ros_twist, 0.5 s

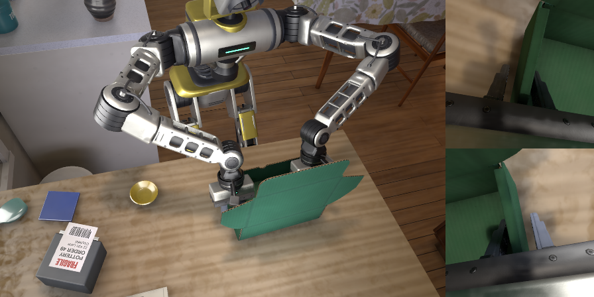R 498 -149 25, 37 -2 -93, -6 -100 0, 34. L 505 90 24, 37 -3 -93, -7 -100 0, 34. Base. Camera 882 -389 952, -53 26 -81, 36 93 6

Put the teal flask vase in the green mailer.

right_twist: {linear: {x: -0.017, y: 0.004, z: 0.114}, angular: {x: 0.00, y: 0.01, z: 0.00}}
right_gripper: {position: 0.034}
left_twist: {linear: {x: -0.003, y: 0.002, z: 0.115}, angular: {x: 0.00, y: 0.00, z: 0.02}}
left_gripper: {position: 0.034}
cmd_vel: {linear: {x: 0.000, y: 0.000}, angular: {z: 0.000}}
